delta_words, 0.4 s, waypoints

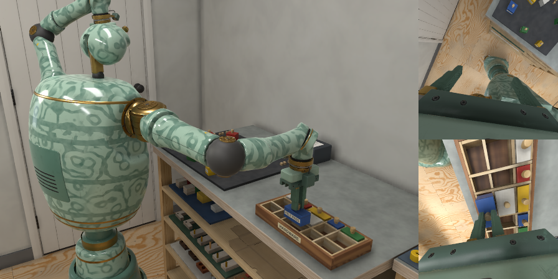R 260 575 995, 1 100 -2, 85 1 52, 14. L -404 195 1527, 6 100 7, 78 0 -63, 110. Base. Camera 680, 0 34 94, 100 1 0

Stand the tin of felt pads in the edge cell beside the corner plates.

R left 1 down 2 near 1 tipaway 1 cw 1 close 14 L right 0 B500500500
